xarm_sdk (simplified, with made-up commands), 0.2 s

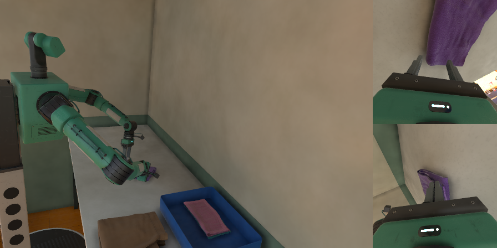R 565 -243 46, 58 53 -62, -47 -41 -78, 3. L 541 0 63, -19 -17 -97, -73 -63 25, 64. Base. Camera -205 -1481 889, 61 73 -32, 79 -61 11
right.set_servo_cartesian([565.2, -242.8, 45.7, -128.3, 0.3, -48.2])
right.set_gripper_position(21)
left.set_servo_cartesian([540.7, 0.2, 63.4, 165.4, -0.2, -49.4])
left.set_gripper_position(493)
base.move(0.0, 0.0, 0.0)

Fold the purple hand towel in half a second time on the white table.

right.set_servo_cartesian([564.0, -241.8, 43.9, -127.8, 0.2, -48.2])
right.set_gripper_position(13)
left.set_servo_cartesian([541.0, 0.5, 63.5, 165.3, -0.2, -49.4])
